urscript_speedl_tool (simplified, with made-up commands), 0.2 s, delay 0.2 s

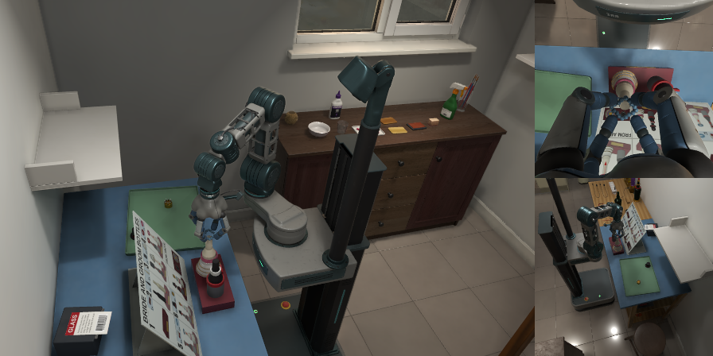R -105 1005 1028, 0 100 0, -43 0 -90, 38, tips 0 -28 157, 29 0 157, 0 29 157, -29 0 157. Base. Camera 1211, 5 60 80, 100 -8 0

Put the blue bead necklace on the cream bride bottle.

speedl(in_tool([0.000, 0.001, 0.060, 0.00, 0.00, 0.00]), a=5)
rq_move(196)
set_thumb([0.000, 0.000, 0.000])
set_index([0.000, 0.000, 0.000])
set_middle([0.000, 0.000, 0.000])
set_ring([0.000, 0.000, 0.000])
set_base([0.000, 0.000, 0.00])
